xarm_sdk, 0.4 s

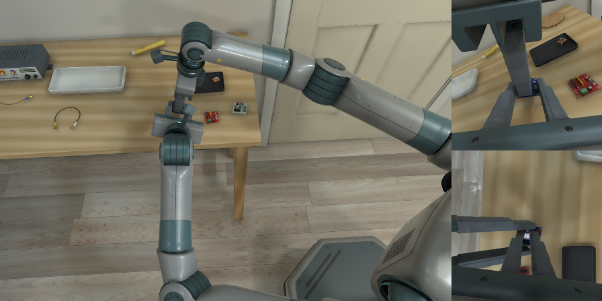R 813 80 63, 25 17 -95, 63 -78 3, 15. L 810 82 53, 66 -57 -48, -74 -61 -29, 41. Camera 275 446 865, 35 -37 -86, -74 -67 -2
right.set_servo_cartesian([812.7, 79.8, 62.8, 178.3, -17.4, 39.4])
right.set_gripper_position(97)
left.set_servo_cartesian([810.3, 81.6, 52.7, -148.5, -55.8, -77.4])
left.set_gripper_position(272)

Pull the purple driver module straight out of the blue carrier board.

right.set_servo_cartesian([812.4, 80.0, 65.8, 178.3, -17.3, 39.5])
right.set_gripper_position(52)
left.set_servo_cartesian([810.3, 81.5, 52.9, -148.5, -55.8, -77.4])
left.set_gripper_position(212)
